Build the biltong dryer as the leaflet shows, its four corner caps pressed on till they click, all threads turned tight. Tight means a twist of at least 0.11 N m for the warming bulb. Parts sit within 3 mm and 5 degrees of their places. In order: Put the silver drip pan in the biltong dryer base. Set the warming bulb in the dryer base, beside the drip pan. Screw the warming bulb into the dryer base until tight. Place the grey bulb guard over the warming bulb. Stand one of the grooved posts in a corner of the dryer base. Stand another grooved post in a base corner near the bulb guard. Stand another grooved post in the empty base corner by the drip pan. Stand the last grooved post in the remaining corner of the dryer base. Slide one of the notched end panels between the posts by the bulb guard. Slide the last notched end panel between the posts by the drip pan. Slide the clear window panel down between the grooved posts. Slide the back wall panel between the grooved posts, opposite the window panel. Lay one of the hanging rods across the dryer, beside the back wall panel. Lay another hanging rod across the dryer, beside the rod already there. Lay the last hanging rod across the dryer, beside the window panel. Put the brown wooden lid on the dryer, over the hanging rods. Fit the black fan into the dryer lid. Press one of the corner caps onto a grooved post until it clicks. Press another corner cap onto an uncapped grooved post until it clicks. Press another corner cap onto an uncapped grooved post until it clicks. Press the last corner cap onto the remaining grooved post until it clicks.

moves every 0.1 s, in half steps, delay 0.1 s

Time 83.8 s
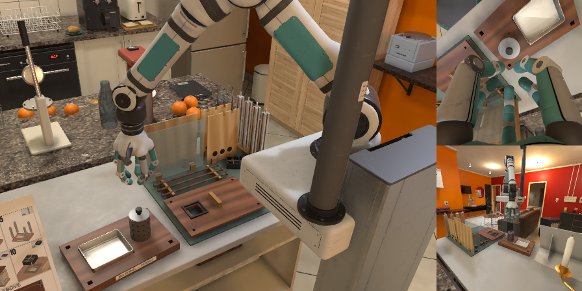C532 R447668480500600500440500580032t500476646i523493646m514519647r486520646l477492646e516531462

R521494518t500497500i503499500m502502500r498502500l497499500
R540492540500502500500
R559488559m502502500
R571488571501502501500
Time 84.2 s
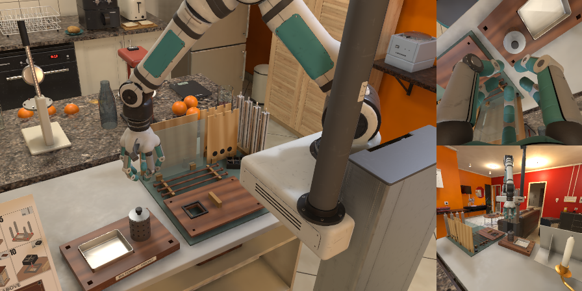C532 R452668485500600500440500580036t500474646i525492646m515521647r484521646l475492646e518530464

R575488578
R576488579500502500500
R576486579
R576486579501502499500
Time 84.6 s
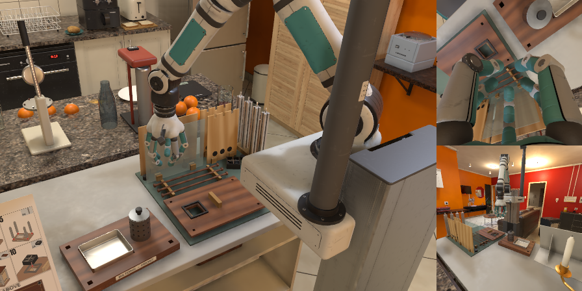C532 R468665502499600500442500581038t500473646i526492646m516522647r484522646l474492646e526525471

R578488578
R576488579
R578488578501502499500
R576488579
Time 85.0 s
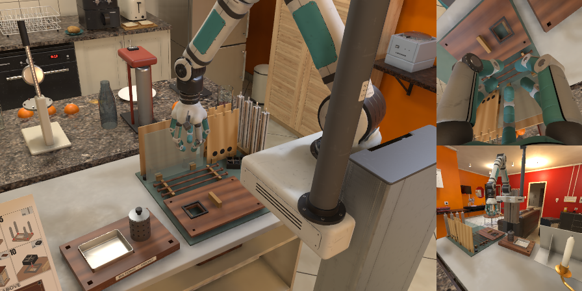C532 R484663520499600500442500582038t500473646i526492646m516522647r484522646l474492646e535523477

R576488579500502500500
R576488579
R576486579501502499500
R576486579
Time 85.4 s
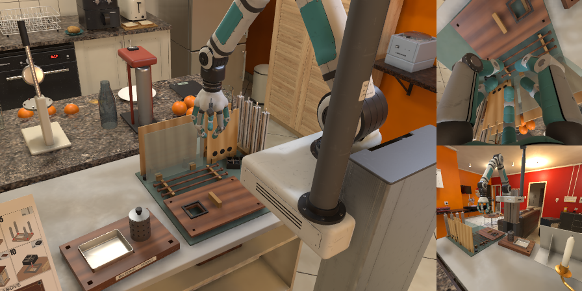C532 R500661537499600500443500582038t500473646i526492646m516522647r484522646l474492646e543522484

R576488579501502499500
R576488579
R578488578
R576488579501502499500
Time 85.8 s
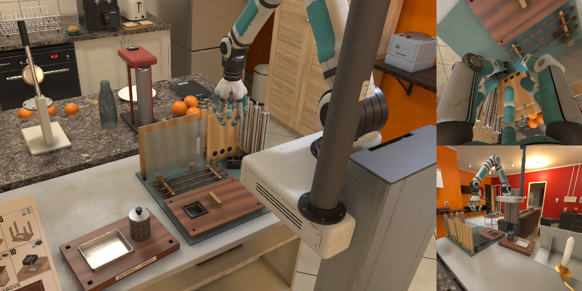C532 R516658555499600500444500583038t500473646i526492646m516522647r484522646l474492646e550523491

R575488578
R575488578501502501500
R576488577
R576488579501502499500
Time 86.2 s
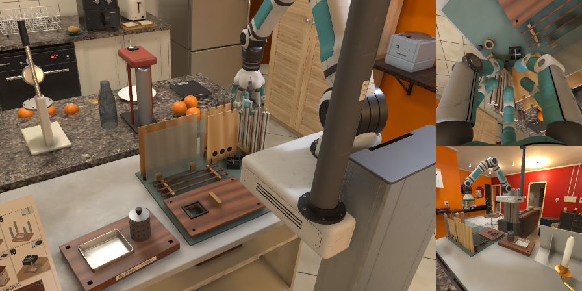C532 R532656572499600500445499584038t500473646i526492646m516522647r484522646l474492646e557526498

R573490576
R569490572501502499500
R556490557
R540492540
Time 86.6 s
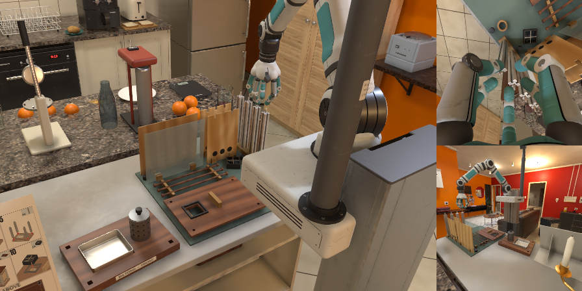C532 R547654588499600500446500584038t500473646i526492646m516522647r484522646l474492646e563531506

R521494518
hold
R500498497
hold
